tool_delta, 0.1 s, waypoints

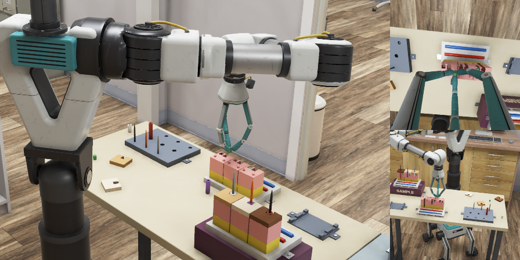R 122 776 1548, 0 100 0, 35 0 -94, 8, tips 0 -11 199, 9 5 199, -9 5 200. Base. Camera 902, 1 42 91, 100 -3 0

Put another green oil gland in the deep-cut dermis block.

R513516514500500500492t500503500i494498498m507497498 B500500500
